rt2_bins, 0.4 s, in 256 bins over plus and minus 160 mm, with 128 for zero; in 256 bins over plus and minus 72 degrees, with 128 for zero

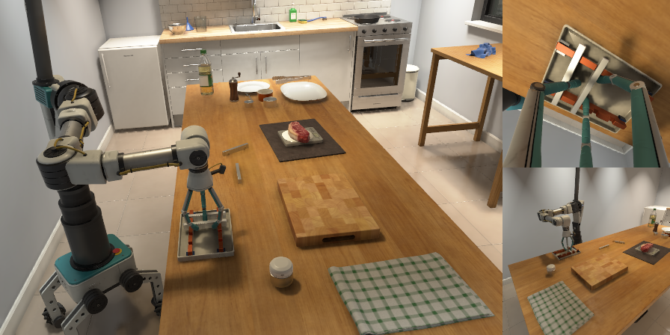R 174 -679 29, 2 3 -100, -61 -79 -4, 39, tips 0 -18 199, 27 14 200, -26 14 200. Base. Camera -413 -1569 783, 59 66 -47, 73 -68 -4

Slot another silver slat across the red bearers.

0 128 128 128 128 128 128 198 128 128 128 130 132 126 126 132 126 128 128 128
